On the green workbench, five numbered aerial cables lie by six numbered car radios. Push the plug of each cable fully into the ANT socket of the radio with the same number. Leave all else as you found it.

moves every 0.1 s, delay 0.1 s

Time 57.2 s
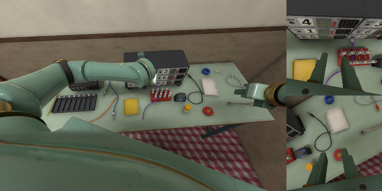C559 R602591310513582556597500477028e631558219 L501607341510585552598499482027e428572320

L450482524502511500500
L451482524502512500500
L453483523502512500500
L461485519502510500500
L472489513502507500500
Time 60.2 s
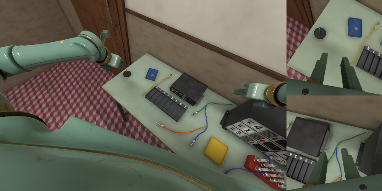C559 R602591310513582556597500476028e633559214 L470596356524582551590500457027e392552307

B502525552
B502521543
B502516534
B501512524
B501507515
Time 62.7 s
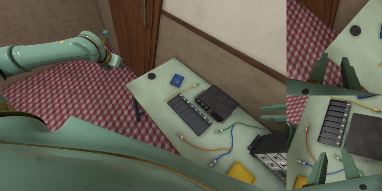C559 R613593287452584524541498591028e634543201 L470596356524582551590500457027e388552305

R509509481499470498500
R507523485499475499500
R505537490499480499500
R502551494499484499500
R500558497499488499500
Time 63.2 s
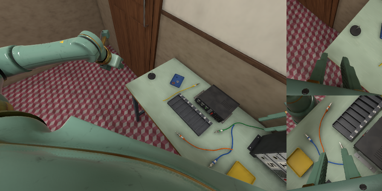C559 R617604279447585499497499600028e634551208 L470596356524582551590500457027e388552305

R500560498500490498500
R500558498500490498500
R499546498500492499500
R500531499500495499500
R500517500
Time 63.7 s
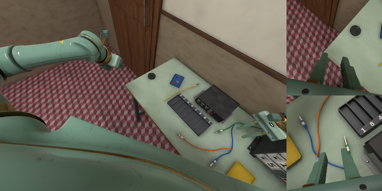C559 R617632278448585489479500598028e628567216 L470596356524582551590500457027e388552305

R500508500500499498500
hold
hold
R500500500500500500500
hold
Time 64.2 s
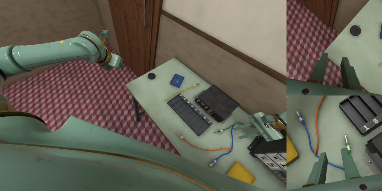C559 R617636278450586488477500597028e627569217 L470596356524582551590500457027e388552305

hold
R495505504500500500503
R490512508500499500509
R485520513500498500500
R482524516
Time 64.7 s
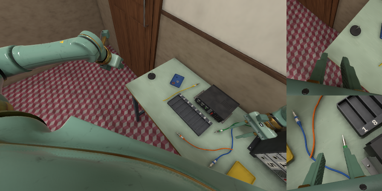C559 R614639281450586488476500597037e625572219 L470596356524582551590500457027e388552305

R485524513500499500500
R490522508
R495517504
R499512501501500499503
hold
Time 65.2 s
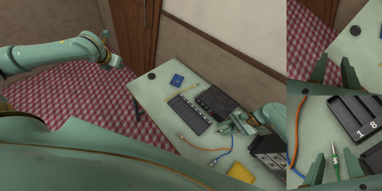C559 R609651286450585487475500597038e619579227 L470596356524582551590500457027e388552305

R500501500
hold
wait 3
R501502499
R502503499500499500475
R502502499
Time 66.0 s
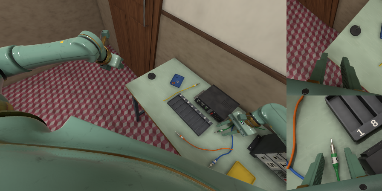C559 R609652286450586487475500597040e619580227 L470596356524582551590500457027e388552305

hold
hold
R500500500500500500485
hold
R500499500
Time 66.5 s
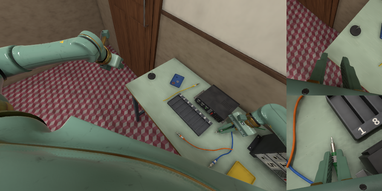C559 R610652286450586487474500597010e618580228 L470596356524582551590500457027e388552305

R500496500
R500491500
R500480500
R500468500
R500455499
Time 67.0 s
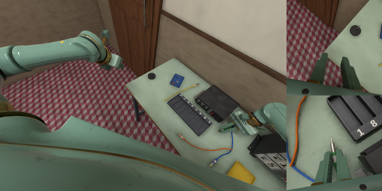C559 R610648286450586487474500597010e620578226 L470596356524582551590500457027e388552305

R500446499
R500441499499500501500
R499443501499502501500
R497452503499508501500
R496463506499515501500
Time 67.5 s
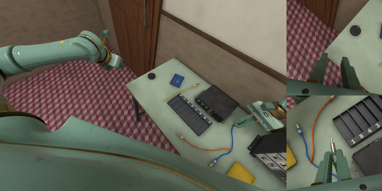C559 R610621286451586488476500597010e628565221 L470596356524582552590500457027e388552305

R495476510500523501500
R494486513500529501500
R493490514500531501500
R494490514500531501500
R495491514500531500500
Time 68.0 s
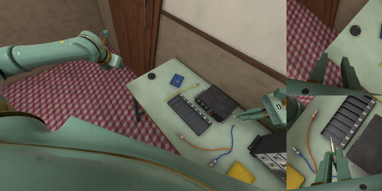C559 R607609292449586509518500598010e632558214 L470596356524582551590500457027e388552305

R495491514500531500500
R495491513500531500500
R496491512500532500500
R496490513500532500500
R496490513500531500500
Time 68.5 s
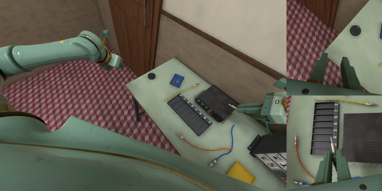C559 R604604299463586535569500572010e633554208 L470596356524582551590500457027e388552305

R497491512500531500500
R497491511500531500500
R497491511500532500500
R497491511500532500500
R497491510500530500500
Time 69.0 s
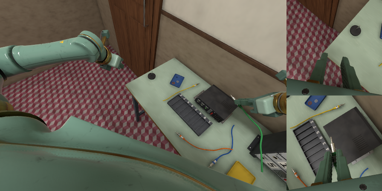C559 R603599305489586550597500522010e633554210 L470596356524582552590500457027e388552305

R497491509500528500500
R498493506500522500500
R499496504500515500500
hold
hold
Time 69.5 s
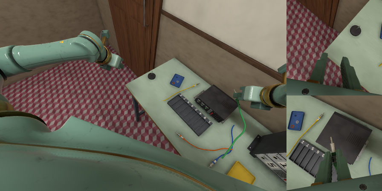C559 R602596310512585551598500478010e631559220 L470596356524582551590500457027e388552305

hold
hold
hold
hold
hold
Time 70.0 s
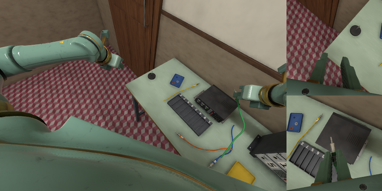C559 R601596310512585551597500477010e631560220 L470596356524582551590500457027e388552305

hold
hold
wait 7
B499499500
B496496501
R500499499 B490491501
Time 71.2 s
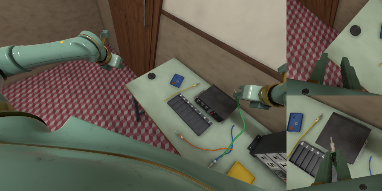C559 R602596310512586550597500477010e631560220 L470596356524582551590500457027e388552305

B483486501
B478480501
B473476502
B469472502
B466469502
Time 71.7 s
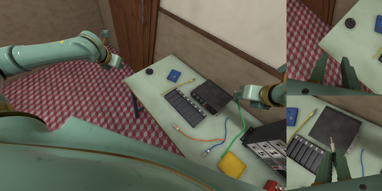C559 R601596310512586550597500477010e630560222 L470596356524582551590500457027e387552307

B464467502
B462466502
B462466502
B463467502
B465468502
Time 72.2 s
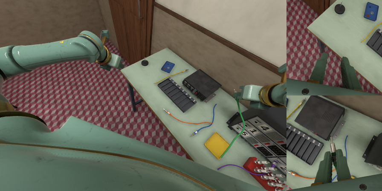C559 R601596310512585551597500477010e630560223 L470596356524582552590500457027e387552308

B468471502
B473475502
B478480501
B483485501
B488490501
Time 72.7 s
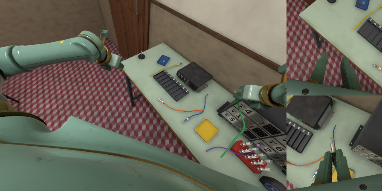C559 R601596310512585551597500477010e630560222 L470595356524582552590501457027e387552307

hold
hold
hold
hold
R500499499500501500500
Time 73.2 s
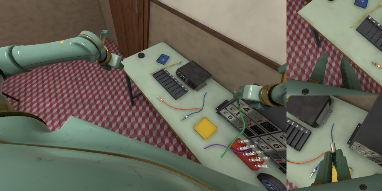C559 R601596310512586550597500477010e631560220 L470596356524582551590500457027e388552305

hold
hold
R500500500
hold
hold
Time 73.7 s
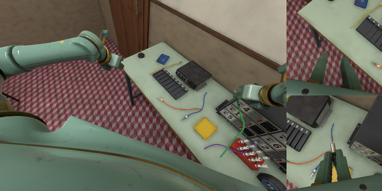C559 R601596310513586550597500476010e631560221 L470596356524582551590500457027e388552305

R500507497500503500500
R500517495500507500500
R500531491500512500500
R502542488500516500500
R502550485501519499500
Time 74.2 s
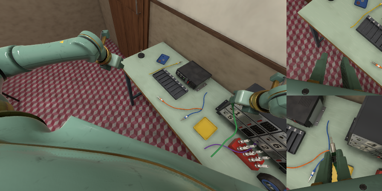C559 R602605307519586548593500464010e630563220 L470596356524582551590500457027e388552305

R501553484501521499500
R501551485500522499500
R502547487500523500500
R504539492501523500500
R507532498501521499500
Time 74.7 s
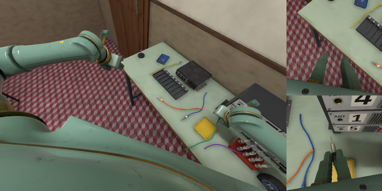C559 R603632300536585538572500431010e622577218 L470596356524582551590500457027e388552305

R511523504500515499500
R513516508500508500500
R512509508
R508505506500501500500
R504502503
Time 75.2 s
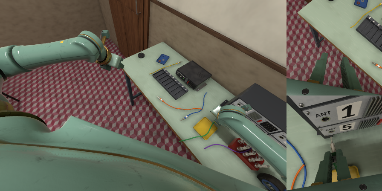C559 R609642303544584531558500418010e616584221 L470596356524582551590500457027e388552305

hold
hold
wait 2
R501499499
R503500500
R504500501
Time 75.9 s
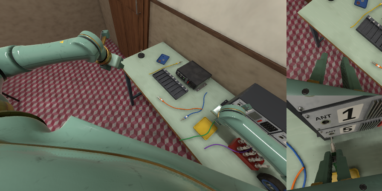C559 R610642303544584531557500418010e616584222 L470596356524582551590500457027e388552305

R505500501
R505500501
R505500502
R504500502
R504499503
